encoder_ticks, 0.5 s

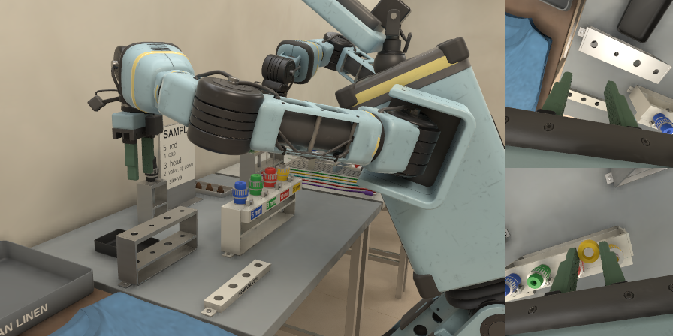R joints 148 37 -108 120 -77 79 -86, 441 -145 226, 16 -4 -99, -25 -97 -1, 28. L joints 131 47 -91 86 99 -100 40, 557 307 246, 0 0 -100, 1 -100 0, 44. Torso joints 405. Base. Camera 42 1107 501, 32 -91 -26, -94 -33 2
3733,2463,816,3410,1167,2952,1065,28,3540,2584,1008,3025,3176,911,2502,44,405,0,0,2048

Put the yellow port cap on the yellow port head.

3747,2537,852,3530,1180,2986,1120,22,3541,2584,1008,3024,3176,911,2502,44,405,0,0,2048
